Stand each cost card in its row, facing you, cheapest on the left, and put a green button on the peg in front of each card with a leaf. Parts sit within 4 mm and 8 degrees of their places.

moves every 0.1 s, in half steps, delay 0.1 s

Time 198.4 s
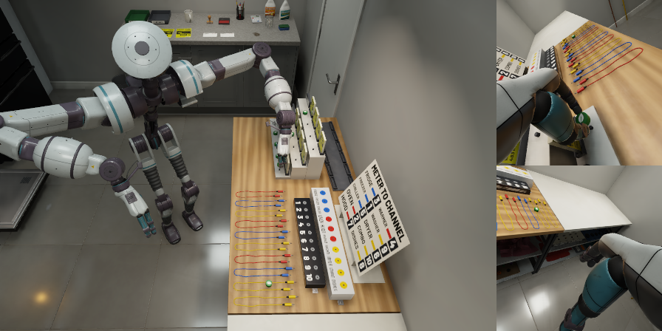C547 R396774429501600500559500420119t521486652i530630654m506630655e271682459 L551818550501600496499504600010t523462654i523419654m509444579e522724679

L500534500
L498524500t500493498
L500514500
L498516500502500500500t500492498i501508498
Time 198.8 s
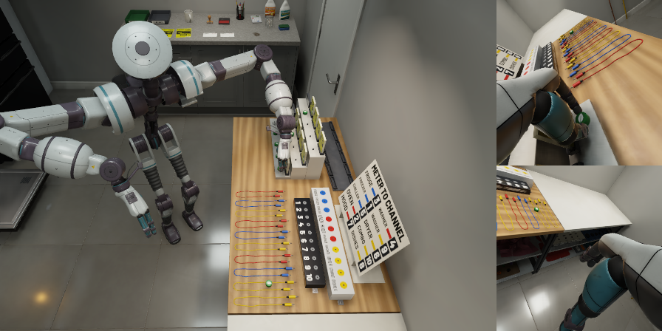C547 R397773429501600500559499420119t521486652i530630654m506630655e271682459 L551824550501600496499504600010t522462653i523419655m509444579e523726678

Lt501491498i502510498
L502508500t501493498i501507498
Lt500496499i500503499
Lt500497499i500503499
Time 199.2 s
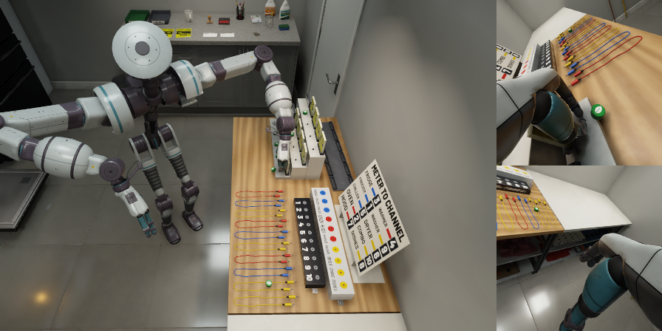C547 R397774429501600500559500420119t521486652i530630654m506630655e271682459 L551826550501600496499504600000t523454651i524427653m509444579e523726677

Lt499505502i499496502m499502514
Lt499503502i499497502
Lt499502502i499497502
Lt499498501i500502501m500499504
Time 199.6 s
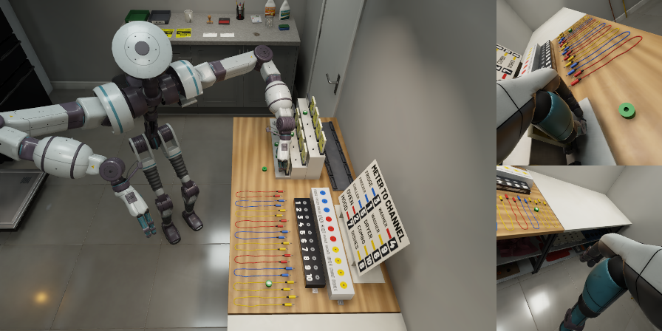C547 R397773429501600500559500420119t521486652i530630654m506630655e271682459 L551826550501600496499504600001t522457653i524424655m508446592e523726677

Lt500496500i501504500
Lt500495500i501505500
Lt500495500i501505500
Lt500496500i500504500
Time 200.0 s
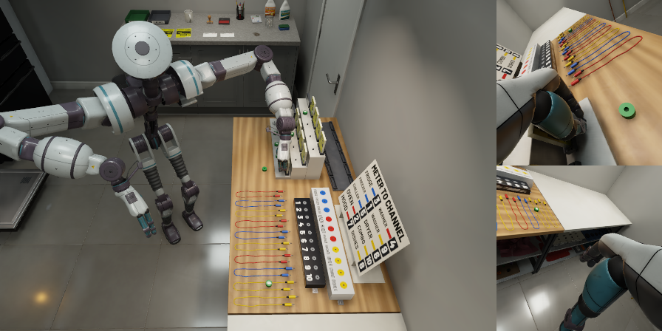C547 R397773429501600500559500420119t521486652i530630654m506630655e271682459 L551826550501600496499504600000t521453653i524428655m508446593e523726677

L500498500t500503500i500499500
L500476500t500508499i499494499
L498450500t500514499i498489499
L494442503505494491500t500513500i498488500
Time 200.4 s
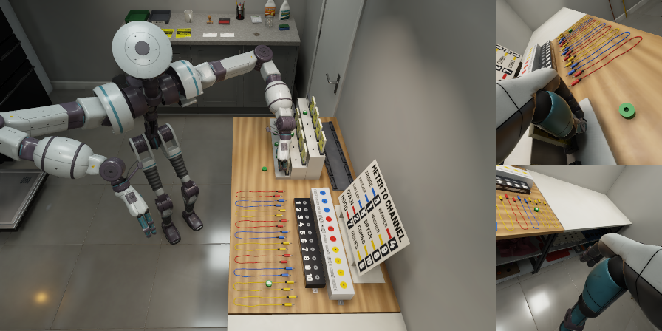C547 R397774429501600500559500420119t521486652i530630654m506630655e271682459 L551821550501600496499504600003t521459653i524425654m508446593e522725679

L490458504509488480500t500512500i499489500
L488470502512484472500t500510500i499490500
L488474502511482470500t500508500i499492500
L488474502511482470500
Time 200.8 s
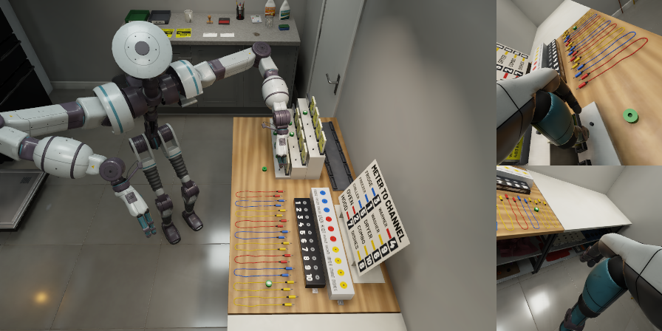C547 R396773429501600500559500420119t521486652i530630654m506630655e271682459 L550815551514599503491498600021t521471653i523413654m508446593e521722681

L488476504511482470500
L488478504510484474500
L490482502509486478500
L494488501506492485500
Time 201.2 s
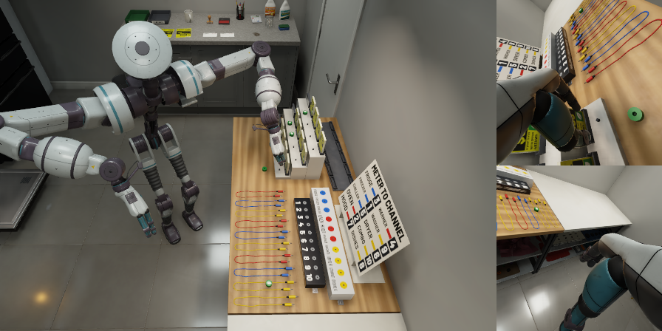C547 R397773429501600500559500420119t521486652i530630654m506630655e271682459 L548810552532594512479495598026t521474653i522410655m508446593e521722680

hold
hold
hold
hold
B500498500
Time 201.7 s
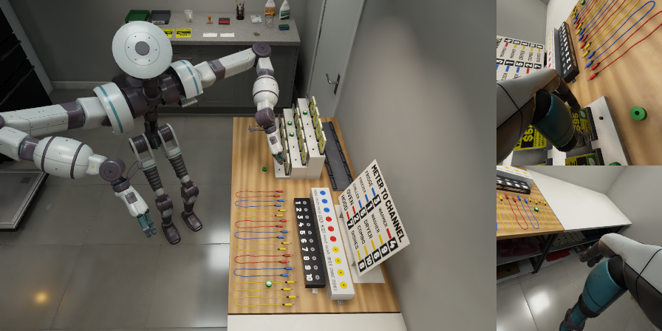C547 R397773429501600500559500420119t521486652i530630654m506630655e271682459 L548809553536592515476494597026t521474653i522410655m508446593e521723680

B501494501
B503489501
B504484502
B505480502
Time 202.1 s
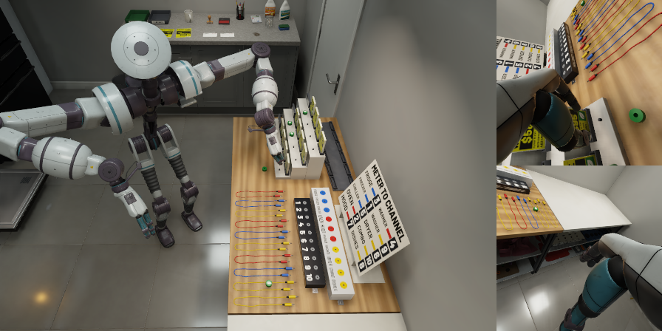C547 R395773426500600500560499420119t521486652i530630654m506630655e269682456 L546809551536592515476494597026t521474653i522410655m508446593e519723678

B505476503
B506472503
B507468504
B508465504
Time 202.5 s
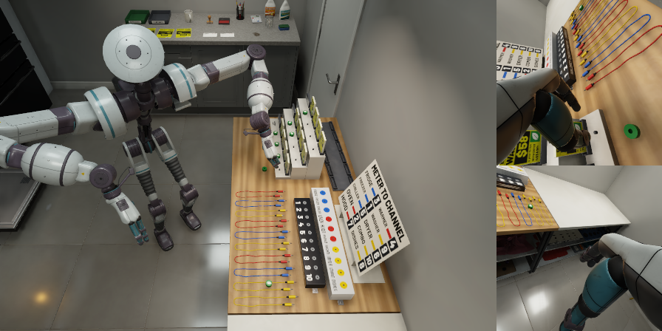C547 R389773418501600500560499420119t521486652i530630654m506630655e263682446 L539809544536592515475494597026t521474653i522410655m508446593e511723670

B508463505
B509461505
B509460505
B509459505
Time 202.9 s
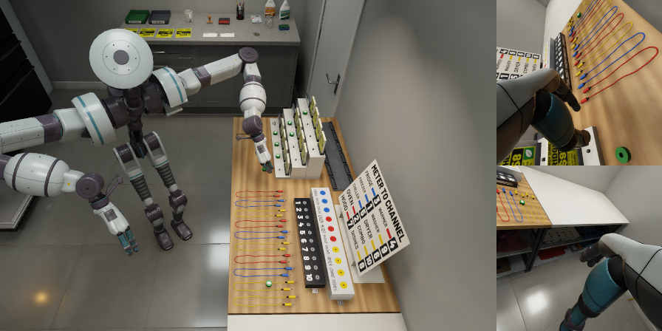C547 R381773406501600500561500421119t521486652i530630654m506630655e254682433 L529809534535592516474494596026t521474653i522410655m508446593e499723660

B509459505
B509460505
B509461504
B509462504
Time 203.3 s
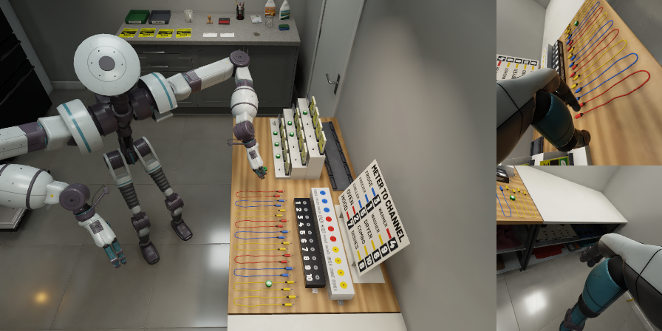C547 R371774392501600500563500422119t521486652i530630654m506630655e245682419 L517809522535592516472494596026t521474653i522410655m508446593e487723650

B508464504
B507467504
B506471504
B506474504
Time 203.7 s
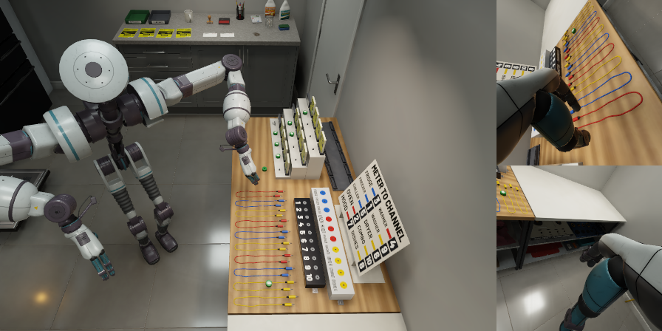C547 R365774383501600500563500423119t521486652i530630654m506630655e238682407 L510809514535592517471494596026t521474653i522410655m508446593e478723640

B505478503
B504482502
B503487501
B502492501
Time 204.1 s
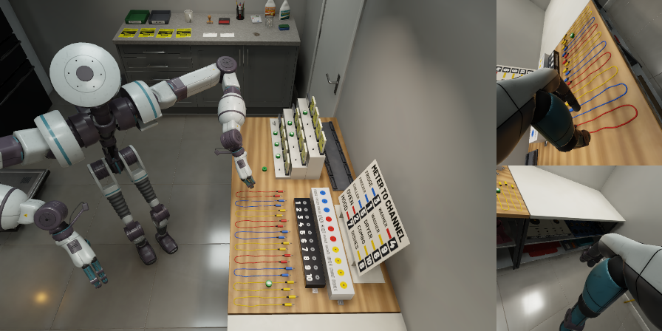C547 R361774377501600500564500423119t521486652i530630654m506630655e234682400 L505809509535592517471494595026t521474653i522410655m508446593e472723635

hold
hold
L503502506500500498500
L509506521505494491500
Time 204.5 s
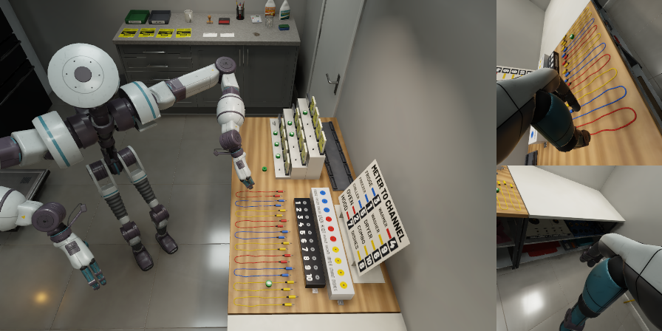C547 R362773377501600500564500423119t521486652i530630654m506630655e234682400 L506809510536592517470494595026t521474653i522410655m508446593e471723635

L518512540509490482500
L525516557512486474500
L530518564513484470500
L533520568513482468500
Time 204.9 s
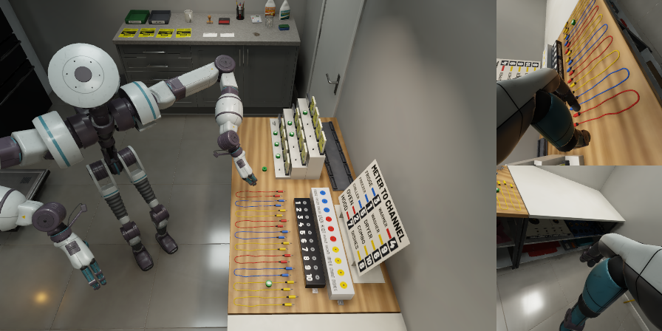C547 R361774377501600500564500423119t521486652i530630654m506630655e234682400 L511811520547584527461493592026t521474653i522410655m508446593e470721637

L533520570513482468500
L533520570515484467500
L533522570515484469500
L533526568515482469500
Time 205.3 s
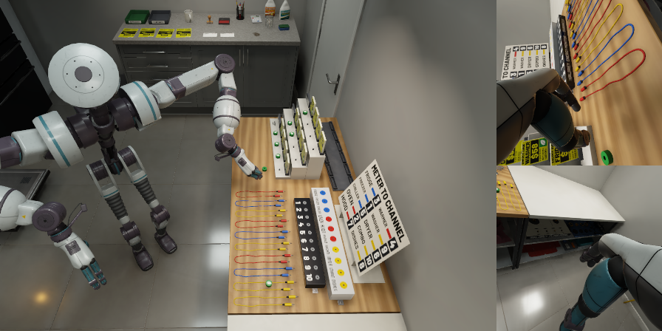C547 R361773377501600500564500423119t521486652i530630654m506630655e234682400 L519815536561568541448495585026t521474653i522410655m508446593e469720638

L533528566515482469500
L532534562513484470500
L531540558514486472500
L526542551512488476500
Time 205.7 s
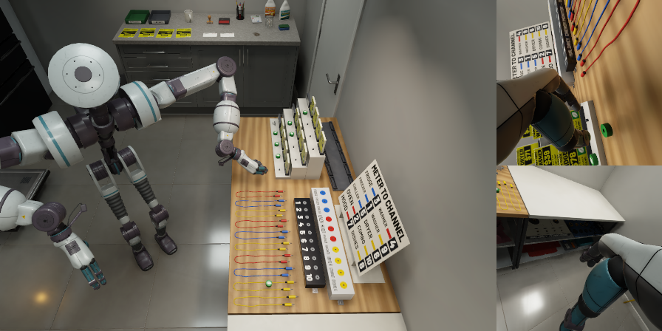C547 R361773377501600500564500423119t521486652i530630654m506630655e234682400 L525820547567553552440498580026t521474653i522410655m508446593e471724635

L521536543511488480500
L513522528506492487500
hold
hold
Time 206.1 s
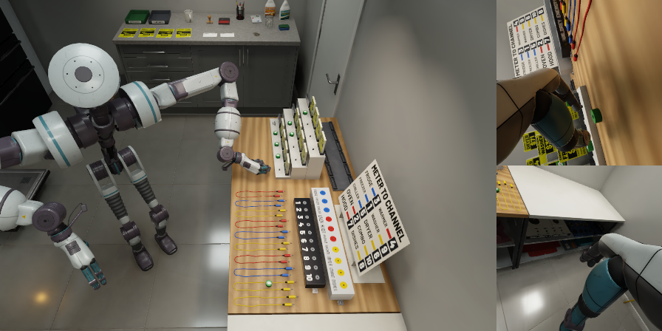C547 R361773377501600500564500423119t521486652i530630654m506630655e234682400 L528825554569544558435501576026t521474653i522410655m508446593e473728633

hold
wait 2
L502502500
hold
hold
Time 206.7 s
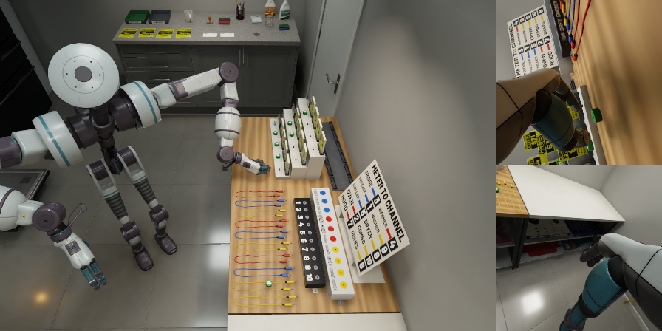C547 R361773377501600500564500423119t521486652i530630654m506630655e234682400 L528825554569544558435501576026t521474653i522410655m508446593e473728633

hold
L498514498t500496500i500503500
L496530499
L493538497t501491499i501508499m500500497
L494534499t500499500i500502500m501500500
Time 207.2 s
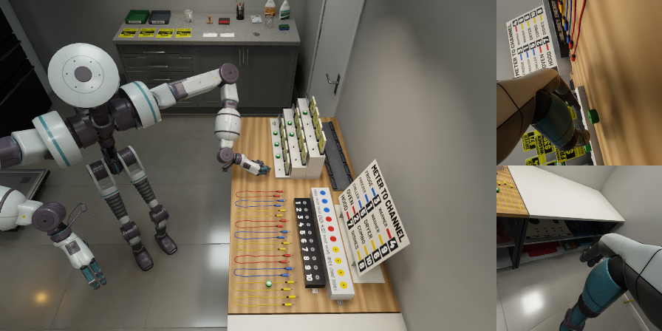C547 R361774377501600500564500423119t521486652i530630654m506630655e234682400 L528829553569544558435501576022t521471653i522412655m508446593e474731631

L496520499t500496499i500504499m500500499
L498508500t500503501i500498501m500500502
hold
Lt500503501
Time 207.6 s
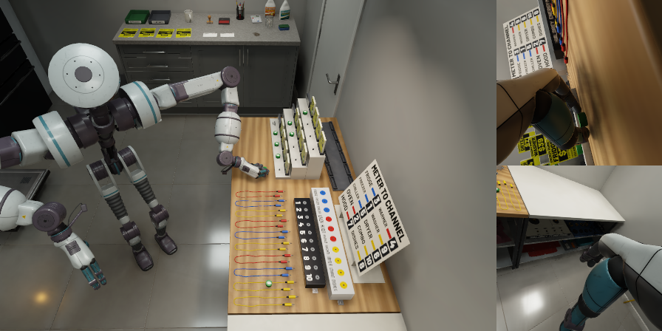C547 R361773377501600500564500423119t521486652i530630654m506630655e234682400 L527832553569544558435501576018t522469653i523415655m509446592e475733630

hold
L500502500
L500504500
hold
hold
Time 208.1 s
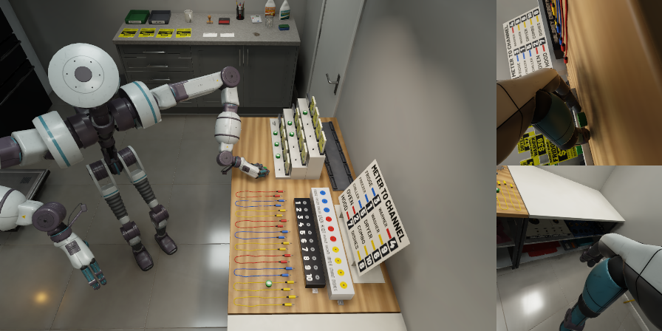C547 R361773377501600500564500423119t521486652i530630654m506630655e234682400 L527833553569544558435501576021t522471654i523413655m509446593e475733630

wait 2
Lt500497500i500503500
Lt500493500i500506500
Li500506500
Lt500494500i501507500
Lt500495500i501507500
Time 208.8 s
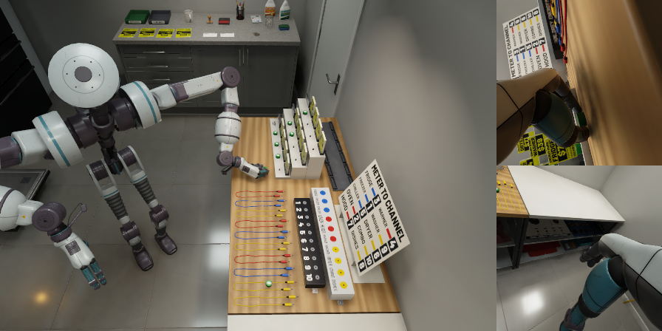C547 R361773377501600500564500423119t521486652i530630654m506630655e234682400 L527833553569544558435501576012t522465654i523419655m509446593e475733630

Lt500499499i501503499
Lt500495498i500505498m500500498
Lt501492497i501508497m500501496
Lt501491498
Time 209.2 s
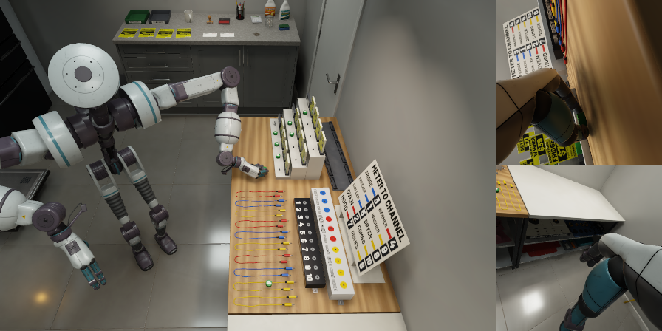C547 R361774377501600500564500423119t521486652i530630654m506630655e234682400 L527833553569544558435501576010t522464653i523421655m509446591e475733630

Lm500500496
Lm500500496
Lm500500496
Lm500500496
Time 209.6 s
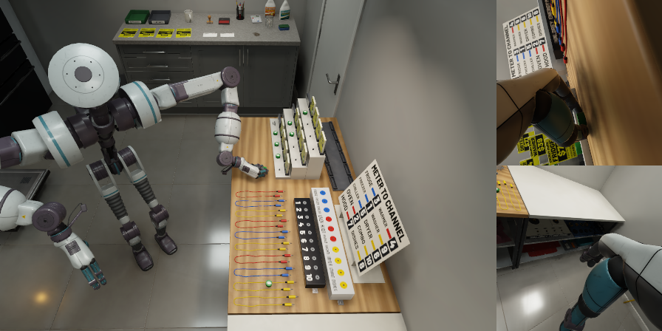C547 R361773377501600500564500423119t521486652i530630654m506630655e234682400 L527833553569544558435501576010t522464653i523421655m509446586e475733630

hold
Lm500500496
hold
Lm500500496
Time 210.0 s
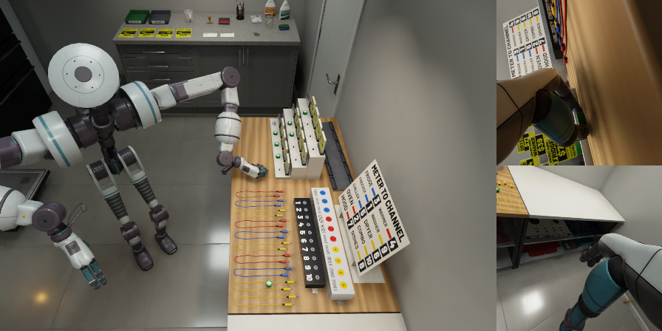C547 R361773377501600500564500423119t521486652i530630654m506630655e234682400 L527833553569544558435501576010t522464653i523421655m509446582e475733630

hold
L502496500498500502500
L502490502495500505500m500498499
L500484502489498508500
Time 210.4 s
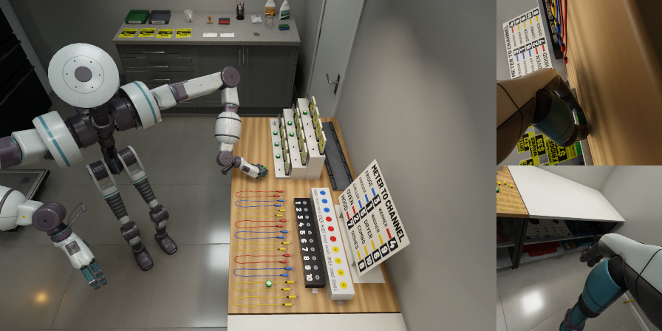C547 R361774377501600500564500423119t521486652i530630654m506630655e234682400 L527832553568546557435501576010t522464653i523421655m509446579e474732631

L498482502487498510500
L498484502484498513500
L498488502482498515500
L498490502478498518500
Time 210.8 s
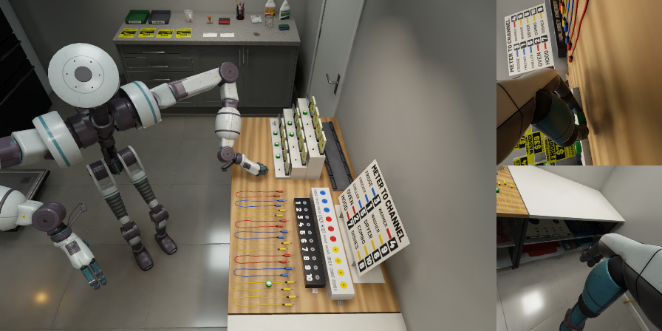C547 R361773377501600500564500423119t521486652i530630654m506630655e234682400 L527830553564555554434503575011t522464653i523421655m509444579e472725635

L498492502478500518500
L499492504476498518500e472466531
L499492506475498520500e470464529
L499492504471498523500
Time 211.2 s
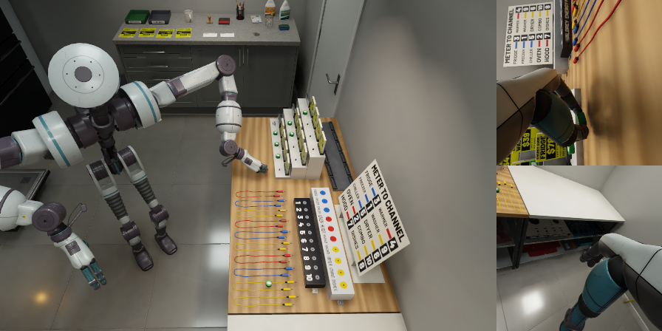C547 R361774377501600500564500423119t521486652i530630654m506630655e234682400 L526829553555570545433506574011t522464653i523421655m509444579e467718640

L497494509471498525500
L499492506469498525500
L499492506468498525500
L499494506468498525500
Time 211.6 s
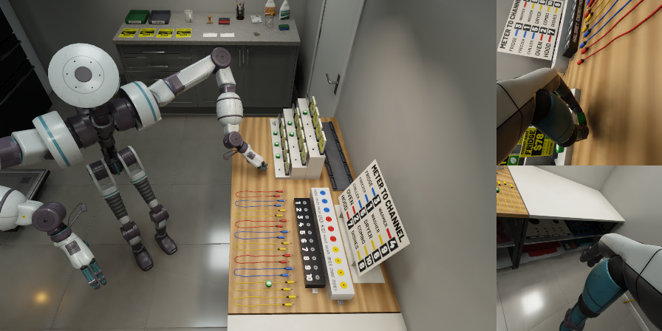C547 R361774377501600500564500423119t521486652i530630654m506630655e234682400 L525828554540587528430509571011t522464653i523421655m509444579e461710645

L499494506468498525500
L499496508468498525500
L499496508468498527500
L497498509468496527500
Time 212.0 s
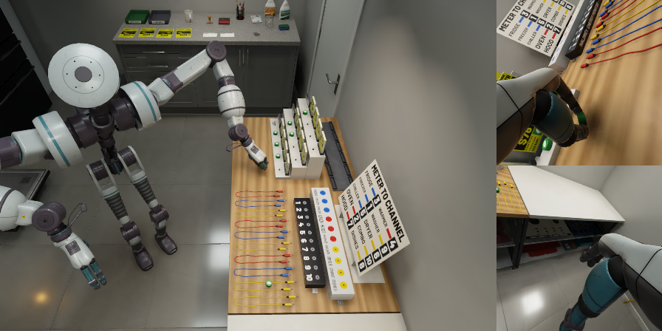C547 R361774377501600500564500423119t521486652i530630654m506630655e234682400 L524827555523597509427511567011t522464653i523421655m509444579e455704649

L497498507468496525500
L499500508468498525500
L499500506468498525500
L499502508468498525500
